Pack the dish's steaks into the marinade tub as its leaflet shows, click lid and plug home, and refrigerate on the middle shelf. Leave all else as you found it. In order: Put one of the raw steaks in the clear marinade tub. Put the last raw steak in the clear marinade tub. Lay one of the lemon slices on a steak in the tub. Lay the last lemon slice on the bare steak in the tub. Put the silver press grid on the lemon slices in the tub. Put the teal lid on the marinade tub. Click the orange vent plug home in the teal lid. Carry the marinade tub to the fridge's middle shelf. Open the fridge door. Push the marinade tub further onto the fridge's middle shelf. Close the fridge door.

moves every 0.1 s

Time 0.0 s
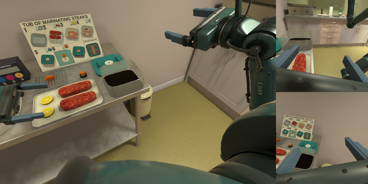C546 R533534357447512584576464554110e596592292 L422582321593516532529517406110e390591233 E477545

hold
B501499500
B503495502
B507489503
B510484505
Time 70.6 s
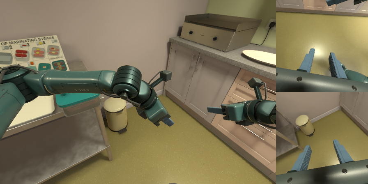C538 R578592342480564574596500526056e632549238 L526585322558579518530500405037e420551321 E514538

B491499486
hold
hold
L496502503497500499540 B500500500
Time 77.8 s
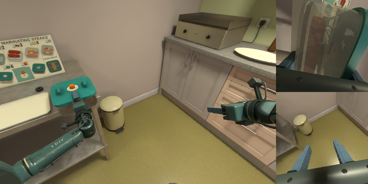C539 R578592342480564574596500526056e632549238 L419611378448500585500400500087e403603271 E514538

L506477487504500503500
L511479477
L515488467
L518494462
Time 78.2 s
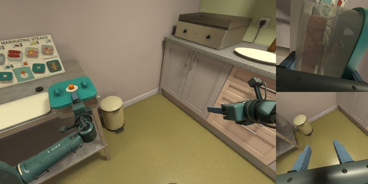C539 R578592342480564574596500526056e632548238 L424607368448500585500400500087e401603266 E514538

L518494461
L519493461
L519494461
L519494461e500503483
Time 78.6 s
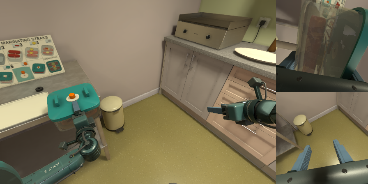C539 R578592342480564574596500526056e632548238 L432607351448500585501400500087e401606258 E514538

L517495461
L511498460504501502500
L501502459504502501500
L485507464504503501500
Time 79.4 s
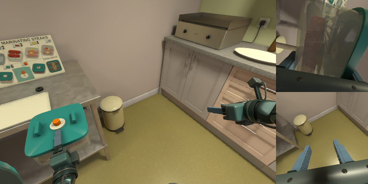C539 R578592342480564574596500526056e632549238 L424616320454500589500400500087e386591241 E514538

L482515461504504502500
L488515459504504502500
L492515458503504502500
L494515458503504502500
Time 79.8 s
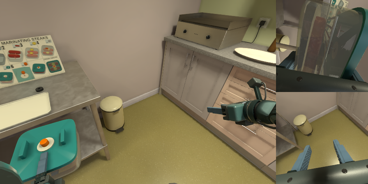C539 R578593342480564574596500526056e632549238 L419625303460499592500400499087e381583234 E514538

L495514460503504502500
L496511466503504502500
L496509472503503501500
L497505481
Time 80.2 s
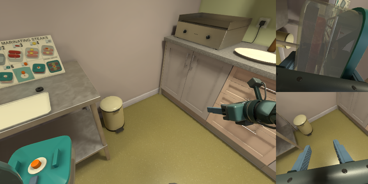C539 R578593342480564574596500526056e632549238 L417631289466499594500400499087e381581229 E514538

L499502488503501501500
L500498494
hold
hold
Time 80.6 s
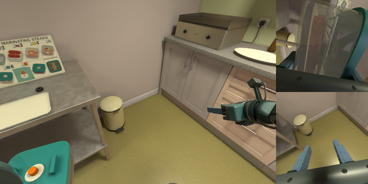C539 R578593342480564574596500526056e632549238 L416633285467500594500400500087e381580228 E514538

hold
hold
hold
hold
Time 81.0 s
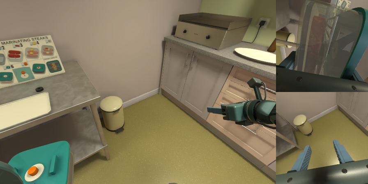C539 R578593342480564574596500526056e632549238 L416633285467500594500400500087e381580228 E514538

hold
E489497
E467493
E437488
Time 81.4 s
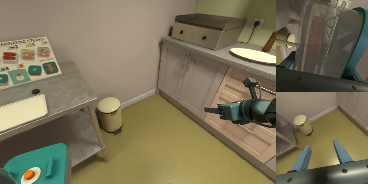C538 R573593345477564573595500531056e631549244 L414633281463500593500400500087e381581222 E512537

E406483
E379477
E357473
E343470
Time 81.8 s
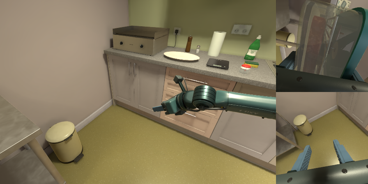C533 R513595365446564555571500570056e610551301 L399635236425500566500400499087e396583169 E485532

E336469
E338470
E348472
E366475
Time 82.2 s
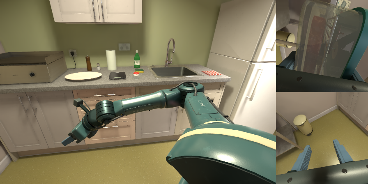C525 R421598340424564507509500600056e537554354 L417638169400500502500400500087e458586115 E445525

E391479
E421485
E453491
hold
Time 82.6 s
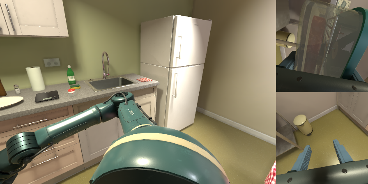C521 R384599301427564477470500595056e485556358 L446640141407500463500400500087e505587108 E422520

hold
hold
hold
hold
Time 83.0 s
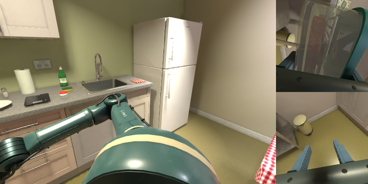C521 R381600297428564475467500594056e481556358 L449640139408500461500400500087e509587108 E420520

hold
hold
hold
hold
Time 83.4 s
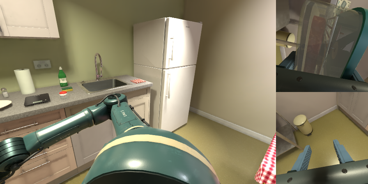C521 R381600297428564475467500594056e481556358 L449640139408500461500400500087e509587108 E420520

hold
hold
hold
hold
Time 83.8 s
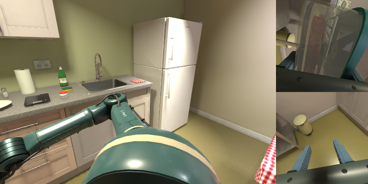C521 R381600297428564475467500594056e481556358 L449640139408500461500400500087e509587108 E420520

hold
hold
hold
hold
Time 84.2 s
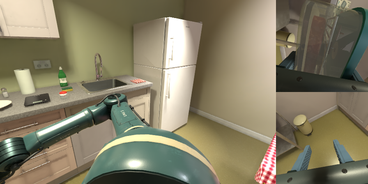C521 R381600297428564475467500594056e481556358 L449640139408500461500400500087e509587108 E420520

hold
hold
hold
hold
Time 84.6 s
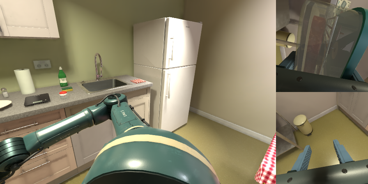C521 R381600297428564475467500594056e481556358 L449640139408500461500400500087e509587108 E420520

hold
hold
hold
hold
